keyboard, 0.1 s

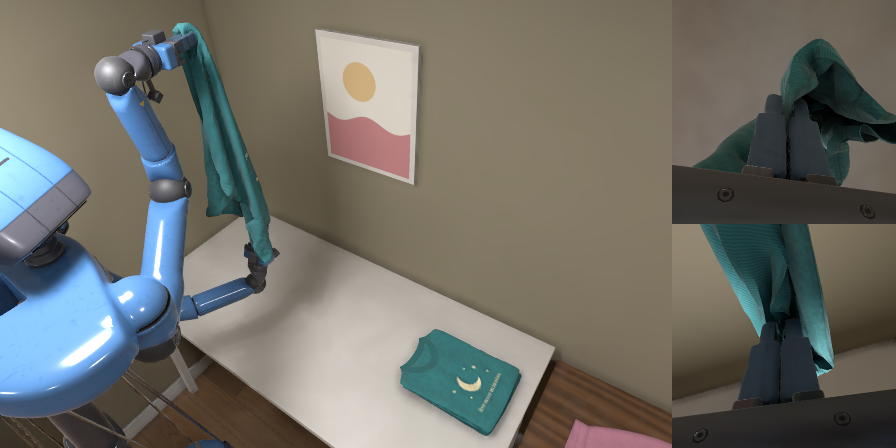R -373 329 1101, 43 1 90, -90 0 43, 6. L -319 964 1162, 27 -94 21, -89 -15 44, 7. Base. Camera 2286, -5 64 77, 100 8 0

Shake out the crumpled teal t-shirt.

R> x3 L> x6
